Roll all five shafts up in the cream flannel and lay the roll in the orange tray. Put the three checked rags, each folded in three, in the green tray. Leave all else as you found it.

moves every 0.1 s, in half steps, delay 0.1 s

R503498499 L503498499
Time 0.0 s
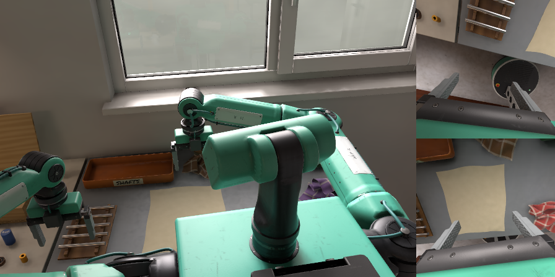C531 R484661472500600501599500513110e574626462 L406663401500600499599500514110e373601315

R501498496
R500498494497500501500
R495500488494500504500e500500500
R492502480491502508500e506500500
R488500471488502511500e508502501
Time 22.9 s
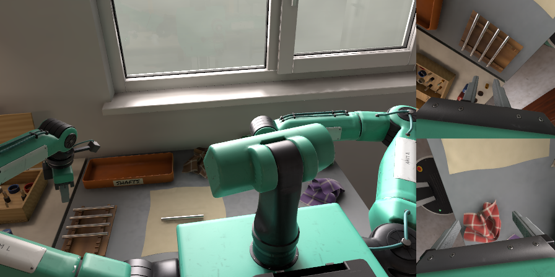C531 R533677454500600500493500600110e626622451 L389661439479598508542516411030e370598347

L452516453500492494500e485542449
L462522456500494494500e486546458
L469528461498496493500
L477532467499498491500e486556472
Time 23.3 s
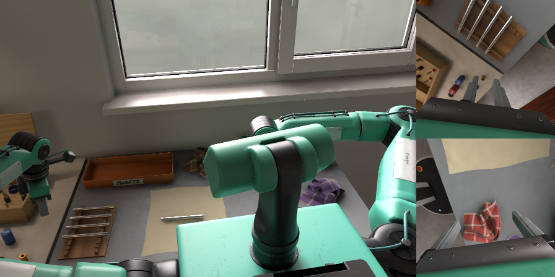C531 R533677454500600500493500600110e626622451 L377665430484598507548514413030e367608335

L485536474499500491500e487558483
L494538479497502491500e487560489
L502536486497506491500e487560496
L510536495499508491500e487562506
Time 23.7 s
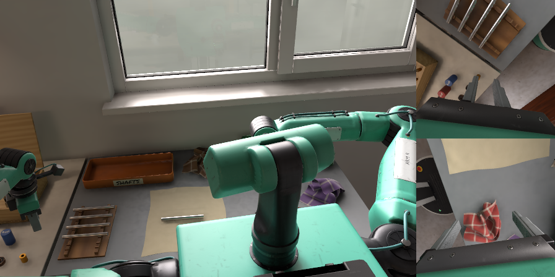C531 R533677454500600500493500600110e626622451 L373673424491599506549509413030e364620329

L515536500498510493500e488566513
L519534506498510493500e489562522
L524530512498512493500e490554524
L529528515498514493500e491550529
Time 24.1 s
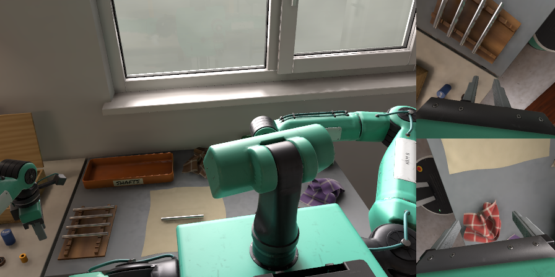C531 R533677455500600500493500600110e626622451 L375681425498600505544505410030e361633330

L530524518497514495500e493548534
L529518520499516497500e495542536
Re498500499 L531514520499516497500e497536537
L533510521499516497500e496532539
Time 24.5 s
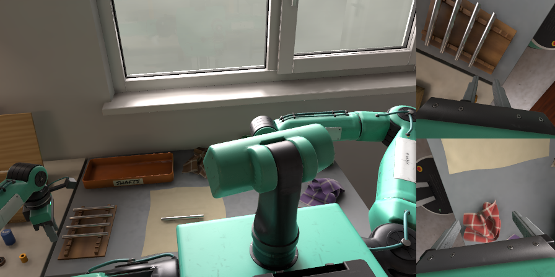C531 R533677455500600500493500600110e626622451 L381687429503600503533502406030e360642337

L531506522500516500500e497524541
L529508522499514502500e497518541
L527504521499514502500e500514540
L526500519499514502500e500510538
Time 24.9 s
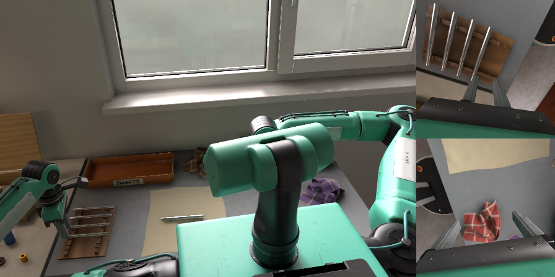C531 R533677455500600500493500600110e626622451 L388690434504600502522501403030e360647344

L524498516499512502500e501506536
L522498516499510502500e502506534
L519496514499510504500e501504530
L515496511499508504500e502498528
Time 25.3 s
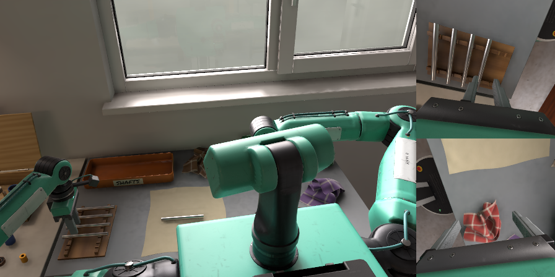C531 R533677455500600500493500600110e626622451 L393690438502600501513500401030e360648351

L512496508499506502500
L511496506499506502500
L509496505
L508496502502504501500
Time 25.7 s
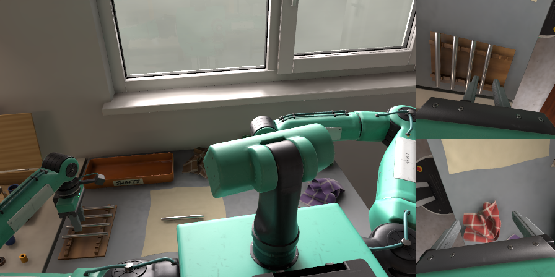C531 R533677455500600500493500600110e626622451 L395690440500600500507500400030e360648355

hold
L503498499500500500500
hold
hold
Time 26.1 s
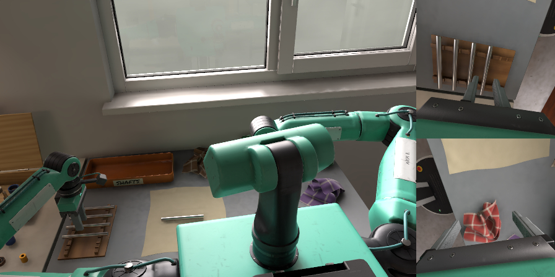C531 R533677454500600500493500600110e626622451 L396690441500600500506500400030e360648356

hold
hold
hold
L503496499
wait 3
L503510499
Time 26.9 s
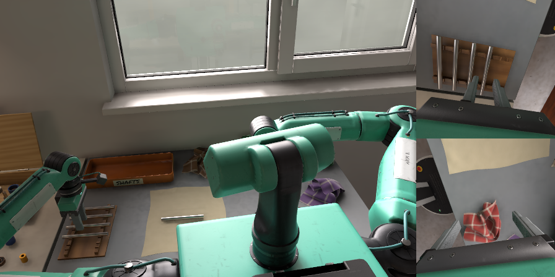C531 R533677455500600500493500600110e626622451 L396690441500600500506500400030e360649356

L503524499499500502497
L501536498
L501542498
L503538499502500501500
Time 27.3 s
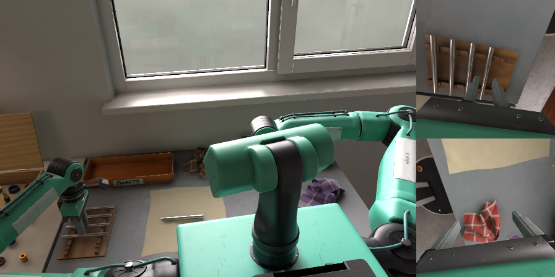C531 R533677455500600500493500600110e626622451 L396696441500600499506499400027e360649356

L503532497
L503522497
L503514499
hold
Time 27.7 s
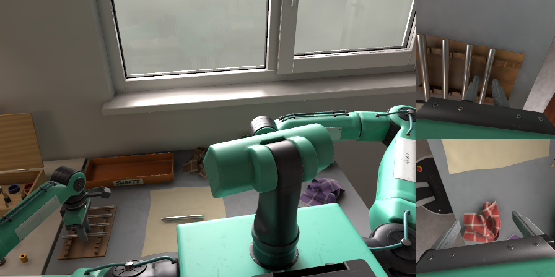C531 R533677455500600500493500600110e626622451 L396703440500600500506500400027e360651355

hold
hold
L501496498500500500487
hold
hold
